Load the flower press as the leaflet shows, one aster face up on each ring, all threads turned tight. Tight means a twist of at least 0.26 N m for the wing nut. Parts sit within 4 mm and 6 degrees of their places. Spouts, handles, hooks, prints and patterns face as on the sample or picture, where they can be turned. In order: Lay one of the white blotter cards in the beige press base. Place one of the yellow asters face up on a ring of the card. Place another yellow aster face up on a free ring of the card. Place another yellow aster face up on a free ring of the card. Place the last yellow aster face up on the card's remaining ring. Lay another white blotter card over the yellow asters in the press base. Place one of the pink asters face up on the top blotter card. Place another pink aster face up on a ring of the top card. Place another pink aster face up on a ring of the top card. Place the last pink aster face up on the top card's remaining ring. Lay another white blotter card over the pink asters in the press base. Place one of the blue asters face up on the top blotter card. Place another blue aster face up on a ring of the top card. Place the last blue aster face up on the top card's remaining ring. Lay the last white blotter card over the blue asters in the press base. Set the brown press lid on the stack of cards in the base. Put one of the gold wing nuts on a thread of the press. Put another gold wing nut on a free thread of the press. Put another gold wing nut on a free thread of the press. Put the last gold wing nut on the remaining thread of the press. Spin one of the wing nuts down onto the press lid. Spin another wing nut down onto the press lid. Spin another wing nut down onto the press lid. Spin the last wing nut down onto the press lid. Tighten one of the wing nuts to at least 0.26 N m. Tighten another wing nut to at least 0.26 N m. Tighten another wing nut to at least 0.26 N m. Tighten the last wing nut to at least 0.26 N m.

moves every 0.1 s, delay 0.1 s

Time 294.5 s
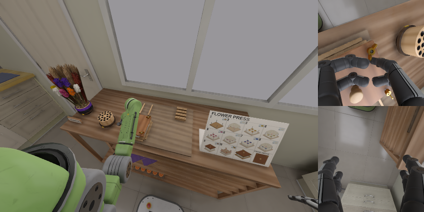C544 R647649245500600500503500600126t518426647i518574647m482574647r482426647e575611233 L439662365459591510429461558000t500504648i518489608m482489608r482511609e458622283

L499500486t501493497
L495500486
L491499489
L489500491
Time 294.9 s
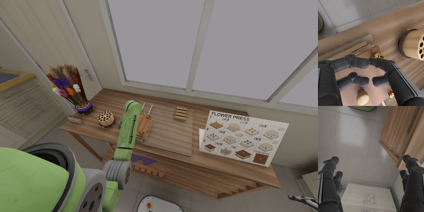C544 R647649245500600500503500600126t518426647i518574647m482574647r482426647e575611233 L439662360459591511429461558000t500499646i518489608m482489608r482511609e458623278

L487500494
L486500498t500501501
L486500503
L487501506t500503502
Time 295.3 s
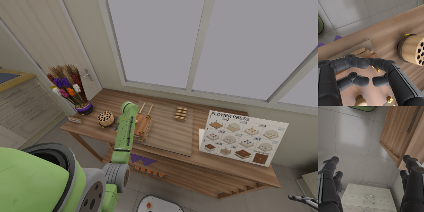C544 R647650245500600500503500600126t518426647i518574647m482574647r482426647e575611234 L434662358459591510429461558000t500496645i518489608m482489608r482511609e457624277

L489501508t500505502
L492500510t500506503
L496499512
L500499513t500506503
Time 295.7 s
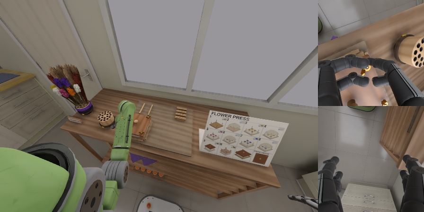C544 R647650245500600500503500600126t518426647i518574647m482574647r482426647e575611234 L430662361459591510428461558000t500497645i518489608m482489608r482511609e456624280

L504500512
L507499510t499505502
L510500507t499503501
L512500504t499501500
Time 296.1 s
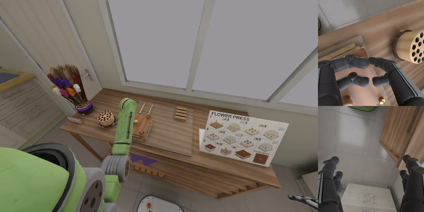C544 R647649245500600500503500600126t518426647i518574647m482574647r482426647e575611234 L432662366459591510429461558000t501502648i518489608m482489608r482511609e456623285

L512500500
L511499496t499498498
L507499496t499497498
hold
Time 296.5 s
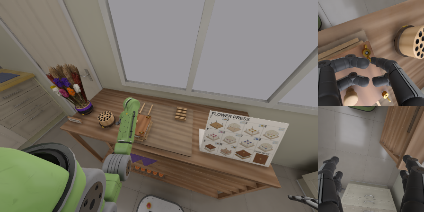C544 R647649245500600500503500600126t518426647i518574647m482574647r482426647e575611233 L437662367459591510429461558000t500505649i518489608m482489608r482511609e458622285

L500499499t500496498
Lt500496498
Lt500496498
Lt500495498
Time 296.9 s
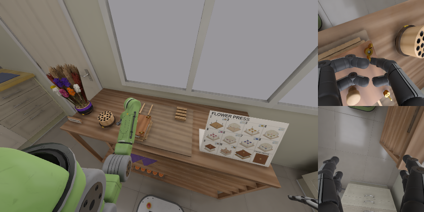C544 R647649245500600500503500600126t518426647i518574647m482574647r482426647e575611233 L437662366459591510429461558000t500503648i518489608m482489608r482511609e458622285

L501499498
L504499495t500495498
L506499492t501495498
L506499489
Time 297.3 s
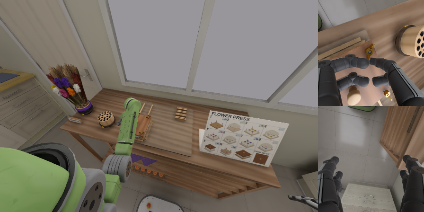C544 R647649245500600500503500600126t518426647i518574647m482574647r482426647e575611233 L438662366459591510429461558000t500501647i518489608m482489608r482511609e458622284

L504499488t501495498
L500500487t501496498
L496500487
L492500488
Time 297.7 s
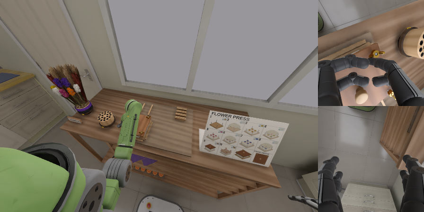C544 R647649245500600500503500600126t518426647i518574647m482574647r482426647e575611233 L440662362459591511429461558000t500499646i518489608m482489608r482511609e458623280

L490500490
L488500493
L486500497
L486501501
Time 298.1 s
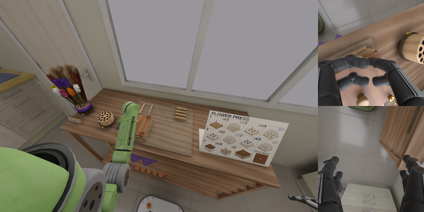C544 R647650245500600500503500600126t518426647i518574647m482574647r482426647e575611233 L436662358459591510429461558000t501495644i518489608m482489608r482511609e457624277

L487500504
L489500507t500504502
L491500509t500505503
L494500511t500506503
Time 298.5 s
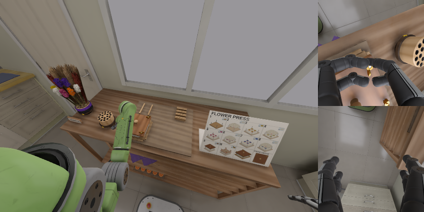C544 R647650245500600500503500600126t518426647i518574647m482574647r482426647e575611234 L432662360459591510429461558000t501494643i518489608m482489608r482511609e456624279

L498500512t499506503
L502500512t499505502
L505500511t499505502
L508499509t499505502
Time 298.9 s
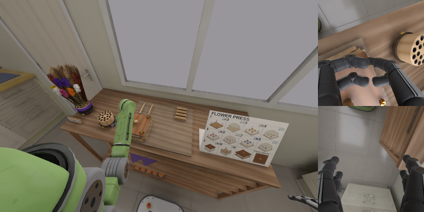C544 R647649245500600500503500600126t518426647i518574647m482574647r482426647e575611234 L431662364459591510428461558000t501497646i518489608m482489608r482511609e456623283

L510499506t498504502
L512500502
L512500499t499500500
L511500495t499498499
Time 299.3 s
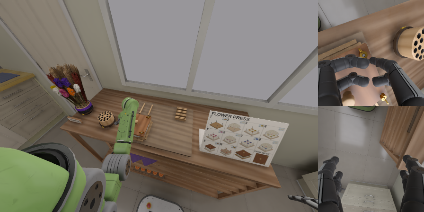C544 R647649245500600500503500600126t518426647i518574647m482574647r482426647e575611233 L435662367459591510429461558000t500504649i518489608m482489608r482511609e457622285

L510499492t499497498
L509499490
L506499489t500496498
L502500487t500495498
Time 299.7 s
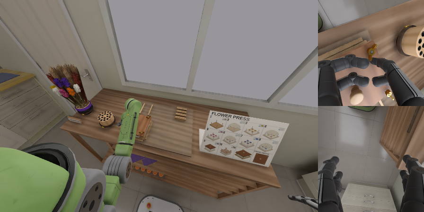C544 R647649245500600500503500600126t518426647i518574647m482574647r482426647e575611233 L439662365459591510429461558001t499506649i518489608m482489608r482511609e458622283

L499500486t501493497
L495500487t501495498
L492500488
L489500492
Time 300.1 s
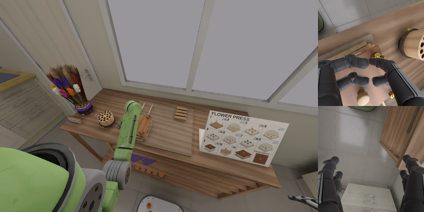C544 R647649245500600500503500600126t518426647i518574647m482574647r482426647e575611233 L439662360459591511429461558000t499502647i518489608m482489608r482511609e458623278

L487500495t501498499
L490497498
L495493499t501501500
L499489502t501501500
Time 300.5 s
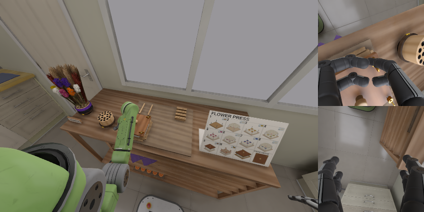C544 R647650245500600500503500600126t518426647i518574647m482574647r482426647e575611234 L435662358459591510429461558000t500497645i518489608m482489608r482511609e457623277

L502487506
L506487517t500502501
L510489529t499502502
L513493540
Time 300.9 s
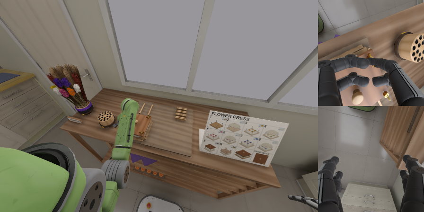C544 R647649245500600500503500600126t518426647i518574647m482574647r482426647e575611234 L436657361459591510428461558000t501498645i518489608m482489608r482511609e457621281

L516497548500500500500
L517498552
L518498553
L516498547
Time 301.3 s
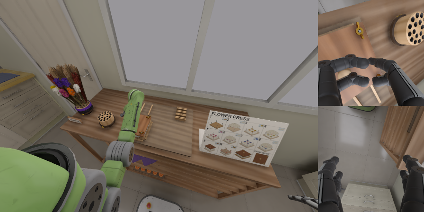C544 R647649245500600500503500600126t518426647i518574647m482574647r482426647e575611233 L442656380459591509428462558000t500500647i518489608m482489608r482511609e460614299

L513499539
L510500528
L506499518
L502499508
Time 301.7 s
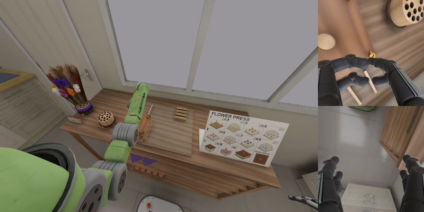C544 R647649245500600500503500600126t518426647i518574647m482574647r482426647e575611233 L448655397459591509428462558000t500500647i518489608m482489608r482511609e464606315

hold
L499500499
hold
L498500499
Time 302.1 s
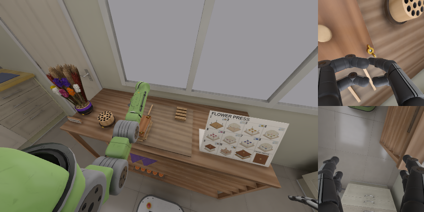C544 R647649245500600500503500600126t518426647i518574647m482574647r482426647e575611233 L449655399459591510428461558000t500500647i518489608m482489608r482511609e464604317

L492501500
L484503501
L479506502
L477510502
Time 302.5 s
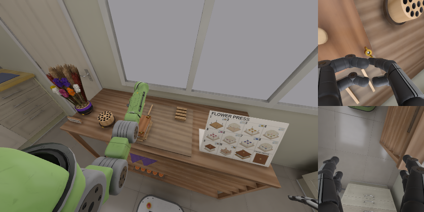C544 R647650245500600500503500600126t518426647i518574647m482574647r482426647e575611233 L446656399459591510428461558000t500500647i518489608m482489608r482511609e463605317

L484512501
L493511500
L503506502
L509502504
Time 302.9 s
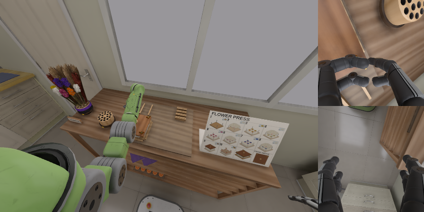C544 R647649245500600500503500600126t518426647i518574647m482574647r482426647e575611233 L440661400459591510428462558000t500500647i518489608m482489608r482511609e460607317

L512499504
L512499502
L513500499
L513500496
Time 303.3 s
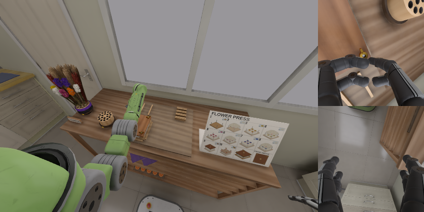C544 R647649245500600500503500600126t518426647i518574647m482574647r482426647e575611233 L444661402459591510428461558000t501501647i518489608m482489608r482511609e462605319

L511499492t500498499
L508499489t500497498
L505499487t500496498
L502499486t500495498
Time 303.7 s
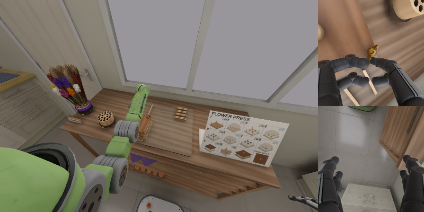C544 R647649245500600500503500600126t518426647i518574647m482574647r482426647e575611233 L448661400459591510429461558000t500503648i518489608m482489608r482511609e464606317

L498499486t500495498
L493500486
L490500489
L487501492t500498499
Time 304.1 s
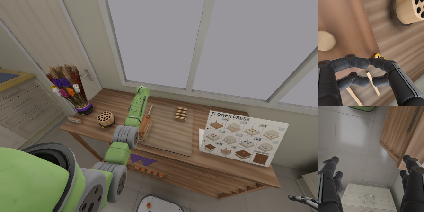C544 R647649245500600500503500600126t518426647i518574647m482574647r482426647e575611233 L448661395459591510429461558000t500499646i518489608m482489608r482511609e463609312

L486500496
L486500499t500501501
L487500503
L488500507
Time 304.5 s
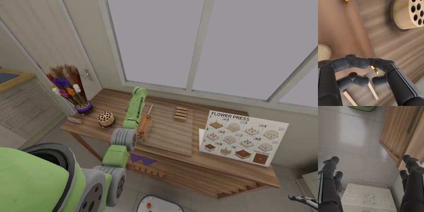C544 R647650245500600500503500600126t518426647i518574647m482574647r482426647e575611233 L443661393459591510429461558000t500496645i518489608m482489608r482511609e461611310

L490500510t501503502
L493500511t501504502
L498499512t500505502
L502499512t500506502
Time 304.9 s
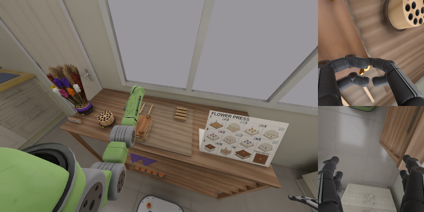C544 R647649245500600500503500600126t518426647i518574647m482574647r482426647e575611233 L440662397459591510428461558000t501496645i518489608m482489608r482511609e460609314

L506499511t499506502
L508499509
L511499506
L513500502
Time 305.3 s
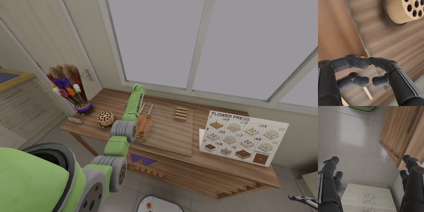C544 R647649245500600500503500600126t518426647i518574647m482574647r482426647e575611233 L442662402459591510428461558000t501502648i518489608m482489608r482511609e461606318

L513500498
L512499495t499498499
L510499492
L508499489t499496498
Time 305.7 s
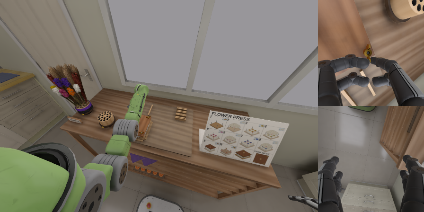C544 R647649245500600500503500600126t518426647i518574647m482574647r482426647e575611233 L447662402459591510429461558000t500504649i518489608m482489608r482511609e463605318

L505500487t499495497
L501500486t499494497
L497499486t500493497
L493499486t501492497
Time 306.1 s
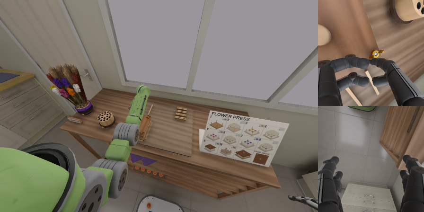C544 R647649245500600500503500600126t518426647i518574647m482574647r482426647e575611233 L449662398459591510429461558000t499504648i518489608m482489608r482511609e464608314

L490500489t501496499
L488500492t501495498
L486500496t501500500
L485500500t501502501
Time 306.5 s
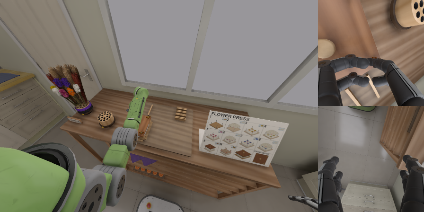C544 R647650245500600500503500600126t518426647i518574647m482574647r482426647e575611233 L446662393459591510429461558000t500495644i518489608m482489608r482511609e462610310

L486501504t500505502
L488500507t500506503
L492500510t500507503
L494500511t500507503
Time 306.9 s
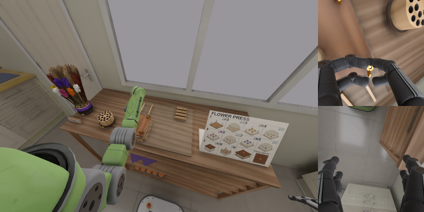C544 R647650245500600500503500600126t518426647i518574647m482574647r482426647e575611233 L441662395459591510428461558000t500495644i518489608m482489608r482511609e460610312

L498499512t500508503
L502499512
L506499511t499505502
L509499509
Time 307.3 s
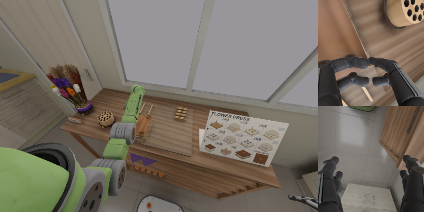C544 R647649245500600500503500600126t518426647i518574647m482574647r482426647e575611233 L440662400459591510428462558000t501501647i518489608m482489608r482511609e460607316

L511499505
L513500502t499500500
L513500498t499498499
L511499495t499497499
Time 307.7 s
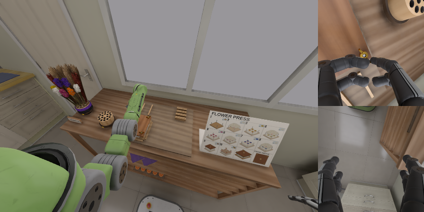C544 R647649245500600500503500600126t518426647i518574647m482574647r482426647e575611233 L444662402459591510428461558001t500506649i518489608m482489608r482511609e462605319

L506499494t499496498
Lt500495498e501509501
Lt500493497e500508503
Le501505503
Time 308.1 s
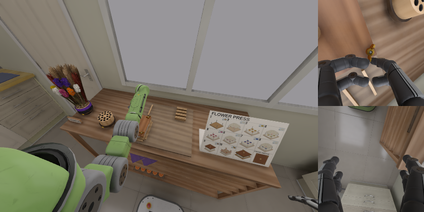C544 R647649245500600500503500600126t518426647i518574647m482574647r482426647e575611233 L447662401459591510428461558000t499505648i518489608m482489608r482511609e464606318

Le500503503
Lt500496498e500503503
Lt501496498e500502503
Lt501496498e500502503
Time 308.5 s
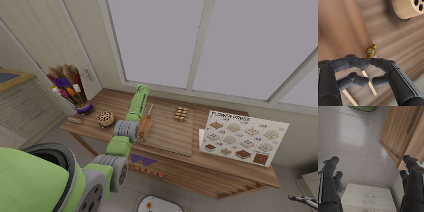C544 R647649245500600500503500600126t518426647i518574647m482574647r482426647e575611233 L447662401459591510428461558000t500501647i518489608m482489608r482511609e464607318

Lt501496498
hold
hold
hold
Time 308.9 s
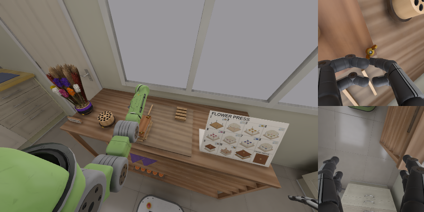C544 R647649245500600500503500600126t518426647i518574647m482574647r482426647e575611233 L447662401459591510428461558000t500499646i518489608m482489608r482511609e464607318

hold
L503499495
L505499491
L505499487
